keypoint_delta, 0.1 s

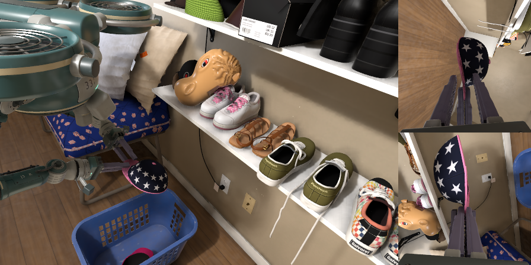R -192 634 699, 75 32 57, -44 89 8, 1. L -179 637 735, 69 33 -64, 45 -89 3, 30. Camera 1421, 7 55 84, 99 -12 0

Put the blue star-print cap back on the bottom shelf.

R500500500499503500503495499 L500499500486528499513475501
